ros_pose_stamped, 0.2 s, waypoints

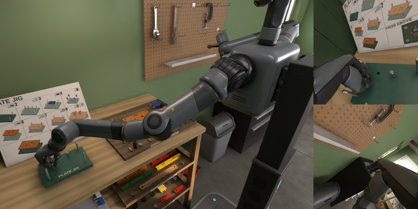R 474 -470 306, -5 -36 -93, 49 -82 29, 96, tips 17 -13 122, 29 106 123, 6 107 125, -18 107 121. L 520 743 48, 3 1 -100, -76 -65 -3, 4, tips 17 -35 123, 24 -54 124, 6 -58 124, -14 -43 57. Base. Camera -226 828 687, 64 -59 -49, -67 -74 1
right_pose: {position: {x: 0.4739, y: -0.4700, z: 0.3056}, orientation: {x: 0.951, y: 0.246, z: -0.071, w: 0.171}}
right_gripper: {position: 0.0960}
right_thumb: {thumb_x: 0.0169, thumb_y: -0.0128, thumb_z: 0.1219}
right_index: {index_x: 0.0291, index_y: 0.1060, index_z: 0.1235}
right_middle: {middle_x: 0.0056, middle_y: 0.1070, middle_z: 0.1246}
right_ring: {ring_x: -0.0180, ring_y: 0.1068, ring_z: 0.1211}
left_pose: {position: {x: 0.5203, y: 0.7431, z: 0.0477}, orientation: {x: -0.907, y: 0.420, z: -0.014, w: 0.012}}
left_gripper: {position: 0.0043}
left_thumb: {thumb_x: 0.0170, thumb_y: -0.0354, thumb_z: 0.1232}
left_index: {index_x: 0.0241, index_y: -0.0541, index_z: 0.1243}
left_middle: {middle_x: 0.0056, middle_y: -0.0582, middle_z: 0.1242}
left_ring: {ring_x: -0.0136, ring_y: -0.0430, ring_z: 0.0566}
base: {forward: 0.0000, left: 0.0000, turn_left: 0.000}

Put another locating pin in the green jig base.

right_pose: {position: {x: 0.4740, y: -0.4699, z: 0.3057}, orientation: {x: 0.951, y: 0.246, z: -0.071, w: 0.171}}
right_thumb: {thumb_x: 0.0168, thumb_y: -0.0127, thumb_z: 0.1219}
right_index: {index_x: 0.0291, index_y: 0.1059, index_z: 0.1235}
left_pose: {position: {x: 0.5203, y: 0.7433, z: 0.0476}, orientation: {x: -0.907, y: 0.420, z: -0.014, w: 0.012}}
left_gripper: {position: 0.0217}
left_thumb: {thumb_x: 0.0170, thumb_y: -0.0264, thumb_z: 0.1232}
left_index: {index_x: 0.0251, index_y: -0.0671, index_z: 0.1243}
left_middle: {middle_x: 0.0056, middle_y: -0.0672, middle_z: 0.1242}
left_ring: {ring_x: -0.0136, ring_y: -0.0420, ring_z: 0.0616}
